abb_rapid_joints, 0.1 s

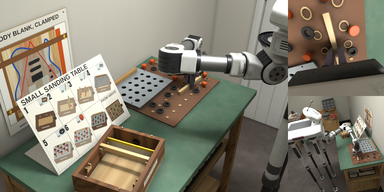R joints -39 95 103 122 93 76 13, 623 -145 876, 1 -1 -100, -99 10 -1, 13. Torso joints 686. Base. Camera 19 1117 1758, 47 -68 -57, -82 -57 0
MoveAbsJ [-38.8,94.6,103.4,121.6,93.5,75.8,13.3], vmax, fine, tool0;
g_MoveTo 12.8;
Set_torso [686.1];
Set_base [0.0,0.0,0.0];

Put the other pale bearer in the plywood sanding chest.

MoveAbsJ [-39.0,95.1,102.6,121.9,92.6,76.2,13.3], vmax, fine, tool0;
g_MoveTo 0.0;
